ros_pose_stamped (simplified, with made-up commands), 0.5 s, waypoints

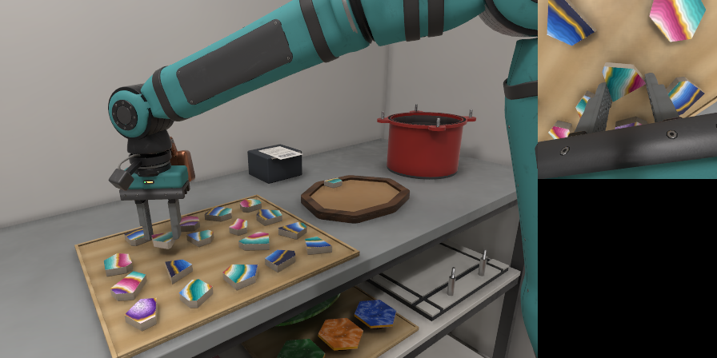R 639 331 46, 0 -1 -100, 66 75 -1, 42. Camera 23 556 359, 74 -58 -33, -63 -78 -4
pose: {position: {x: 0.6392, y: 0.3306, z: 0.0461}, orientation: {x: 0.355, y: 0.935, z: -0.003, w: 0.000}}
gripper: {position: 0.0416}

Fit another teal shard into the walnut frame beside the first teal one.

pose: {position: {x: 0.6349, y: 0.2088, z: 0.0653}, orientation: {x: -0.020, y: 1.000, z: -0.002, w: 0.002}}
gripper: {position: 0.0317}
